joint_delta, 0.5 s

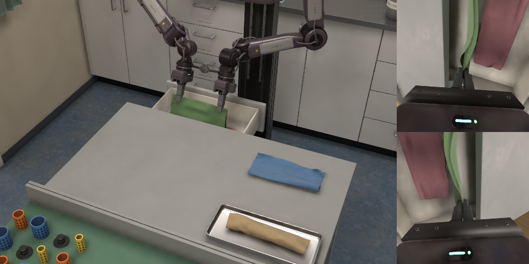R joints 26 56 -83 111 -11 -55 5, 366 -182 865, 43 0 -90, 90 0 43, 3. L joints -1 13 -63 95 45 -65 -70, 366 -1 864, 42 0 -91, -91 1 -42, 3. Torso joints 904. Base. Camera 1917 624 2069, -71 -33 -62, -41 91 -1

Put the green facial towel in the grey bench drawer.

R494456471413558540463497 L478470546419422571540497 B500500500
